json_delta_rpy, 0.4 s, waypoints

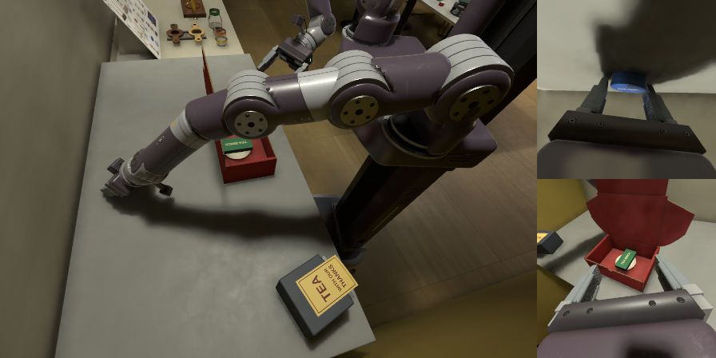R 306 -147 193, 65 65 -40, 72 -69 6, 94. L 737 124 22, 67 -27 -69, 38 92 1, 61. Base. Camera 382 521 615, -9 -57 -81, -100 3 9

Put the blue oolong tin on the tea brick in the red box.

{"right": {"position": {"x": 0.1, "y": 0.6, "z": 0.0}, "rotation": {"roll": 0.0, "pitch": -0.1, "yaw": 0.0}}, "left": {"position": {"x": 0.4, "y": -0.3, "z": -0.8}, "rotation": {"roll": -0.2, "pitch": 0.6, "yaw": 0.0}, "grip": 0.59}, "base": {"forward": -0.3, "left": -0.2, "turn_left": 0.0}}
